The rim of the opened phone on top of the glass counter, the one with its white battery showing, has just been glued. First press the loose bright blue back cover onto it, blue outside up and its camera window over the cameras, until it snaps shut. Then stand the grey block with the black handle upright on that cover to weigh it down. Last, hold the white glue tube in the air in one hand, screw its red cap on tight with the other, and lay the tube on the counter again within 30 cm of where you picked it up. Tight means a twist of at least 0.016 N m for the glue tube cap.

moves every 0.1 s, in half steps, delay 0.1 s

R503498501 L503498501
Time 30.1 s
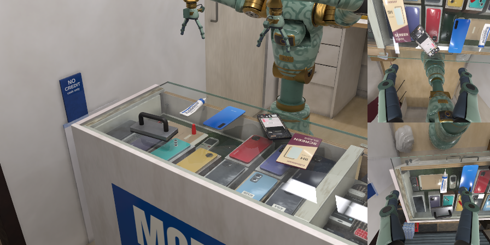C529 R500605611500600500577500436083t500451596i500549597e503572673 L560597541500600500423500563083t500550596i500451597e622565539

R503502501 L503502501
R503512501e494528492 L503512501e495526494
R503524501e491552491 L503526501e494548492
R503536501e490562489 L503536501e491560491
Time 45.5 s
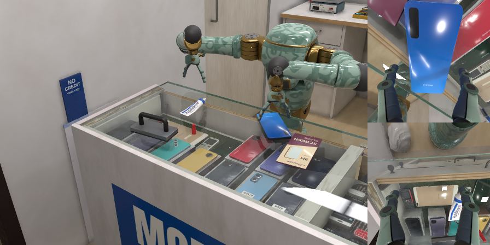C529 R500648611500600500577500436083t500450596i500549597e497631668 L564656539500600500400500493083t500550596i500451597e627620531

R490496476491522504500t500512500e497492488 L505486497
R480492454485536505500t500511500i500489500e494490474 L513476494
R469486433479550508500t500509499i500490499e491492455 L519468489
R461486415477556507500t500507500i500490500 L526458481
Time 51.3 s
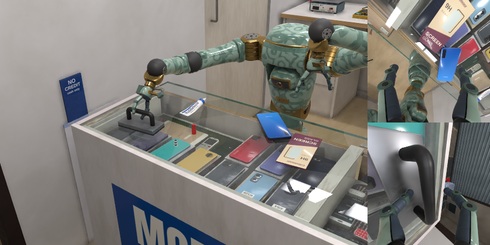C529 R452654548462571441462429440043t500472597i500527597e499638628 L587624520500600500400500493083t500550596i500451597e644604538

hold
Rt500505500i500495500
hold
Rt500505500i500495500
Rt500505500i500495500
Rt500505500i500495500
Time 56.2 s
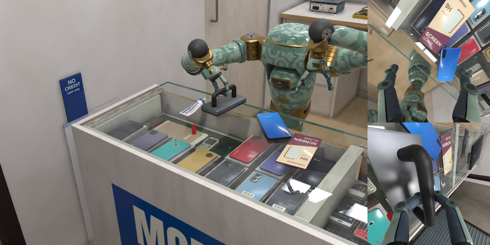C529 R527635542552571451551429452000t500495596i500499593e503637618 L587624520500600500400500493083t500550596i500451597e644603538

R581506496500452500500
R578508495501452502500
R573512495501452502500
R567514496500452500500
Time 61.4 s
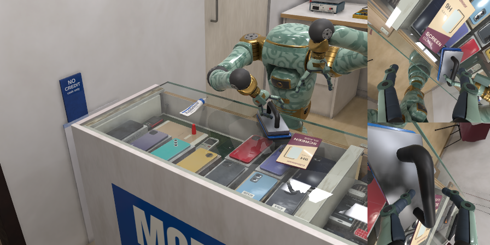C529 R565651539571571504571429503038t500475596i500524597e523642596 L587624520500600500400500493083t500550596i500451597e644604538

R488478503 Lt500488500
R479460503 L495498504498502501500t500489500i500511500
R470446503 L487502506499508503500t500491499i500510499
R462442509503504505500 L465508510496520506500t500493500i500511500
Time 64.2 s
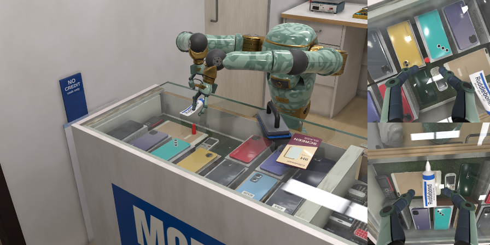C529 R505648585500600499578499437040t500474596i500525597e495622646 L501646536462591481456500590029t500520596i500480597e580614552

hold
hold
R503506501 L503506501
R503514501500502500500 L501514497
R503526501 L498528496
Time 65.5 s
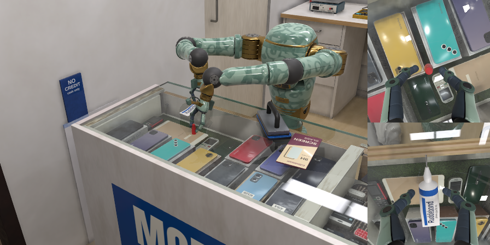C529 R505662585500600499577499436040t500474596i500525597e495628647 L498660534462591481456500590029t500520596i500480597e577622553

L505498502
Rt500505500i500495500 Lt500496500i500506500
hold
Rt500505500i500495500 Lt500496501
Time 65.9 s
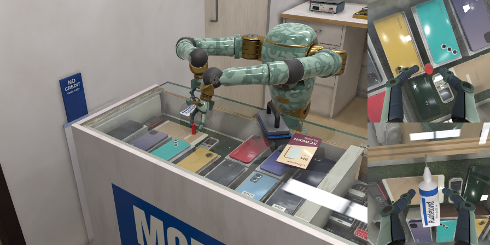C529 R505662585500600499576499436036t500476596i500524597e495628647 L498660534462591481456500590025t500518596i500482597e578622552

Rt500505500i500494500 Lt500496500i500506499
Rt500505500i500494500 Lt500495500i500506500
Rt500505500i500494500 Lt500494500
Rt500501500i500497499 Lt500495500i500505500
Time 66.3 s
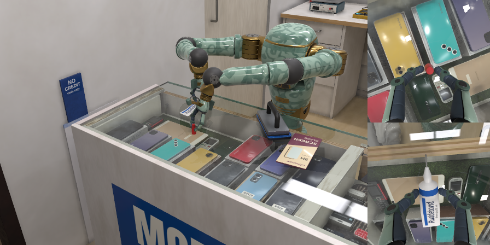C529 R505662585500600499576499436026t500481597i500519597e495628647 L498660534462591481456500590015t500514596i500488597e578621552

Rt500505498i500490497 Lt500498499i500504498
Rt500507498i500489496 Lt500494497i500511495
Rt500508498i500489497
Lt500492497i500511496
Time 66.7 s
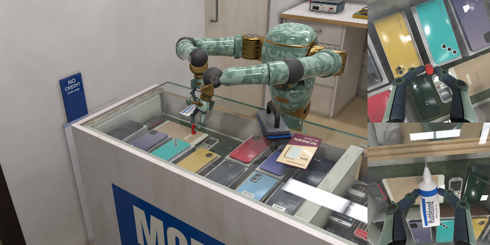C529 R505662585500600499576499436024t500482596i500517597e495628647 L498660534462591481456500590012t500512597i500490597e578621552

hold
Ri500489497
hold
hold
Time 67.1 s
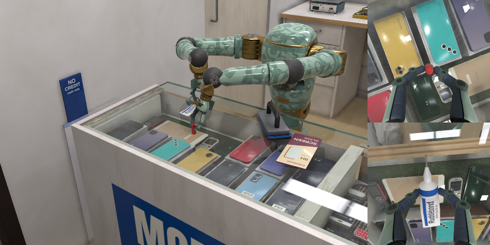C529 R505662585500600499576499436023t500483596i500517597e495628647 L498660534462591481456500590011t500512596i500490597e578621552

R504488500496504502500 L505492502501500502500
R504474498494512501500 L507484505501498502500
R503460496484526499500 L511470508502494504500
R502450495477540498500e500482518 L513458514504492505500
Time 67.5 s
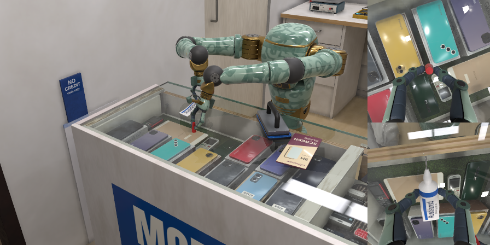C529 R505659585500600496572497431023t500483596i500517597e495627648 L499657534462591481455499589011t500512596i500490597e578621552

R502448495471550494500e503484525 L518446518505490506500
R504452494464558491500e502490528 L523438520506486508500
R503456492463560487500 L525432523507486510500
R504462489461560484500 L528432524509486509500
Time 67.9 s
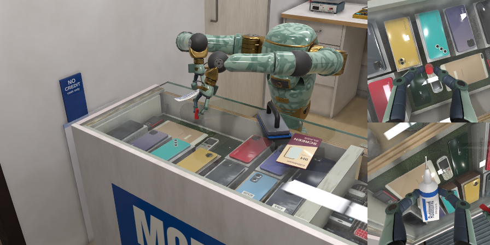C529 R505648583499596473540475412023t500483596i500517597e495624654 L502646538459589482447493585011t500512596i500490597e582614550

R504466489461560479500 L529434528508486507500
R504470489461558475500 L530436530508486507500
R501472488461554470500 L531438532506486508500
R501474488462552467500 L532440533507486510500e528460502
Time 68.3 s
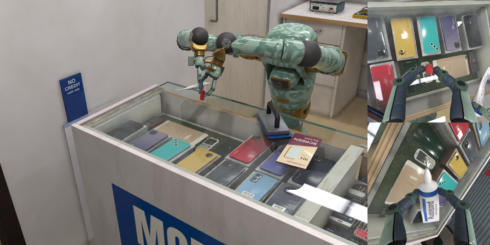C529 R505641580496585447495447415023t500483596i500517597e495625661 L507632544455588482439485578011t500512596i500490597e588606548

R503478488460550464500 L531444536509484509500e526466503
R504480489458548460500 L530446539511484508500e521470506
R502484490459544458500 L526448543512484510500
R502484490460540455500 L521450548510484511500
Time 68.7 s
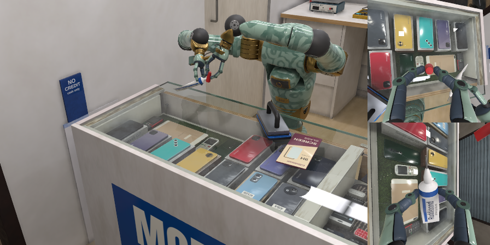C529 R504637577495569428456433439023t500483596i500517597e497627667 L513621551452586483433477571011t500512596i500490597e594598549

R502484490460536450500 L514456551512482510500
R503486492459534449500 L508464552512482510500
R503488492460528450500 L501472548510484511500
R504490494465522455500 L498480541509488509500
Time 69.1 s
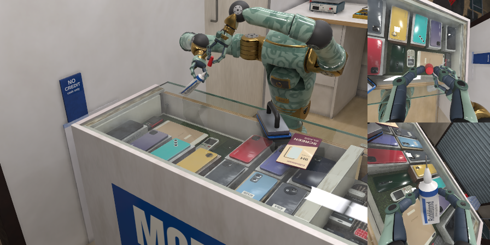C529 R504634575493544410418446480023t500483596i500517597e498630673 L515611563447583483426465558011t500512596i500490597e596592552

R505492496474516466500 L498488528507492505500
R504494498484510477500 L497492517504494503500
R504496498492506488500 L500496509
L502498504501500502500
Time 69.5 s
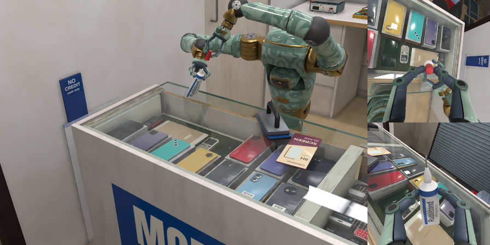C529 R504632574492530405407464497023t500483596i500517597e499632676 L514609568445582483424460552011t500512596i500490597e595590555

hold
hold
hold
hold
L502504504497498499500
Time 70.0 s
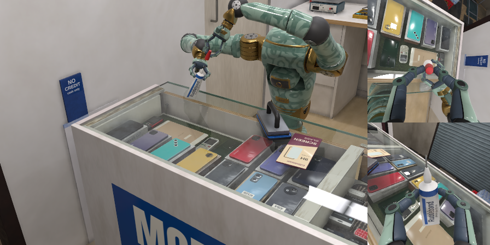C529 R504632574491530405407464497023t500483596i500517597e499633675 L514609568445582483425459552011t500512596i500490597e595590555

L498512505495498498500
L495520507491498500500
L493524508491496500500
L493526508493496499500
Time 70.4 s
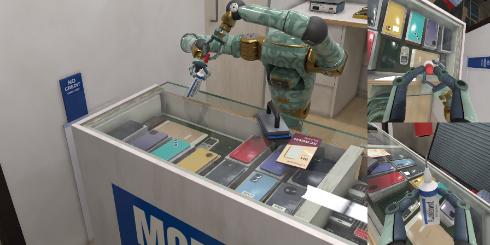C529 R504632574491530405407464497023t500483596i500517597e499633675 L512613569446581479424462552011t500512596i500490597e594590556

L492526506
L494526505
L495524504
L495520504
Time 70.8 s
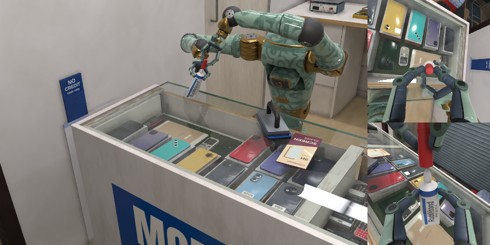C529 R504632574491530405407464497023t500483596i500517597e499633675 L510618570446581476423464552011t500512596i500490597e591591557

L497516504
L499512503
L499508503
hold
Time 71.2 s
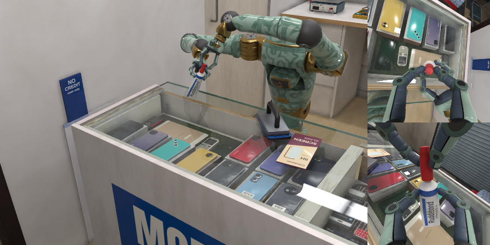C529 R504632574491530405407464497023t500482597i500517597e499633675 L509622571446581476423464552011t500512596i500490597e590593556

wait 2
Lt500497499i500506498
Lt500499500i500501500
Lt500502500i500498500
Lt500504500i500496500
Lt500507500i500493500
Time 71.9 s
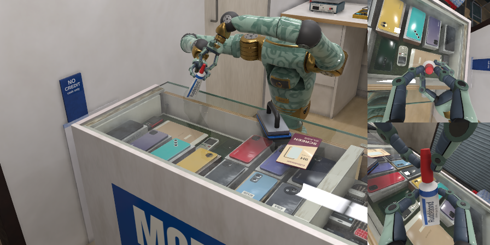C529 R504632574491530405407464497023t500482597i500517597e499633675 L509622571446581476423464552014t500513597i500489597e590593556

Li500493500
Lt500502500i500496500
hold
L504498500508490503500
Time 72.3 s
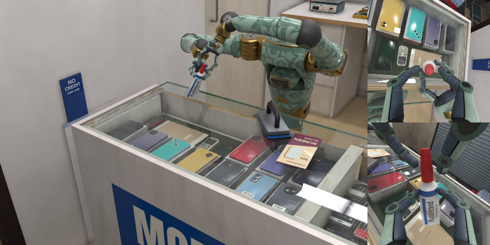C529 R504632574491530405407464497023t500482597i500517597e499633675 L508622571446581476423464552025t500519597i500482597e590593557

L503498501522472505500
L502500499537454508500
L502500499550438511500
L502500499557428512500
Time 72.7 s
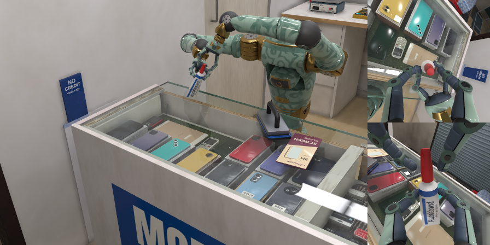C529 R504632574491530405407464497023t500482597i500517597e499633675 L508623571448583480415453523025t500518597i500482597e589594556

L503500501558424509500
L502500499557422508500
L502500499556422506500e495500504
L502502499555422504500
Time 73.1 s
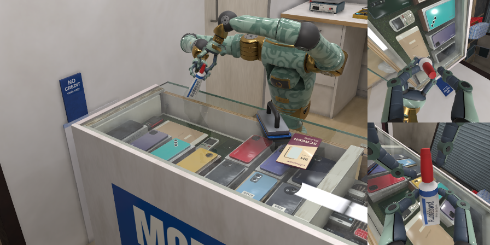C529 R504632574491530405407464497023t500482597i500517597e499633675 L508623571452587488425452455025t500518597i500482597e589595556

L503500501555422502500
L503500501554420500500
L500502500553420499500
L500502500554420496500
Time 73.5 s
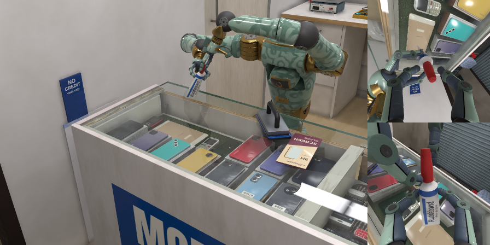C529 R504632574491530405407464497023t500482597i500517597e499633675 L508623571455589496468480407025t500518597i500482597e588594557

L502500499553418494500
L503500501549418492500
L503500501548418490500
L502500499548418488500
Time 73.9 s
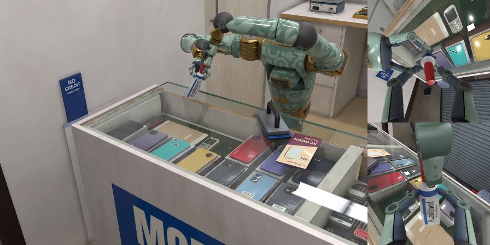C529 R504632574491530405407464497023t500482597i500517597e499633675 L507624571459591504519513403025t500518597i500482597e587595558

L502500499547418486500
L503500501544422485500
L503500501539430485500
L503500501528450489500
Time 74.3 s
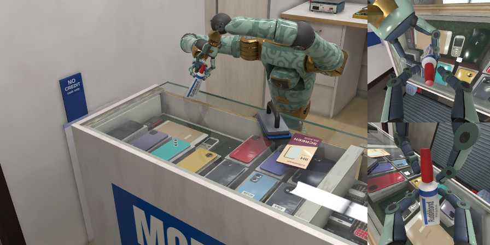C529 R504632574491530405407464497023t500482597i500517597e499633675 L507624571464592514575538446025t500518597i500482597e585595559

L504500500513476494500
L504498500
hold
hold
L504500498
